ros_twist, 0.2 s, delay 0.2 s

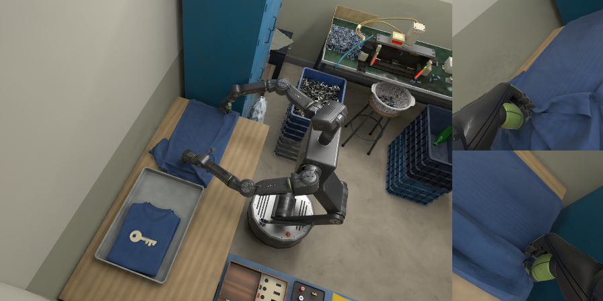R 612 -297 824, -36 0 -93, 93 -1 -36, 0, tips 16 48 120, 24 58 126, 4 57 125, -12 53 122, -28 54 110. L 728 156 830, 17 -7 -98, -89 42 -18, 0, tips 15 -49 121, 25 -57 126, 4 -54 125, -13 -49 121, -28 -51 109. Base. Camera 354 1055 2490, 9 -53 -84, -95 -30 9

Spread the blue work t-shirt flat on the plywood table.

right_twist: {linear: {x: 0.000, y: 0.000, z: 0.000}, angular: {x: 0.00, y: 0.00, z: 0.00}}
right_gripper: {position: 0.026}
right_thumb: {thumb_x: 0.000, thumb_y: -0.034, thumb_z: 0.004}
right_index: {index_x: -0.001, index_y: 0.012, index_z: 0.002}
right_middle: {middle_x: -0.001, middle_y: 0.010, middle_z: 0.000}
right_ring: {ring_x: 0.000, ring_y: 0.016, ring_z: 0.002}
right_little: {little_x: 0.000, little_y: 0.009, little_z: 0.000}
left_twist: {linear: {x: 0.000, y: 0.000, z: 0.000}, angular: {x: 0.00, y: 0.00, z: 0.00}}
left_gripper: {position: 0.026}
left_thumb: {thumb_x: -0.001, thumb_y: 0.036, thumb_z: 0.006}
left_index: {index_x: 0.000, index_y: -0.016, index_z: 0.002}
left_middle: {middle_x: 0.001, middle_y: -0.010, middle_z: 0.002}
left_ring: {ring_x: 0.000, ring_y: -0.008, ring_z: 0.001}
left_little: {little_x: 0.002, little_y: -0.008, little_z: -0.003}
cmd_vel: {linear: {x: 0.000, y: 0.000}, angular: {z: 0.00}}
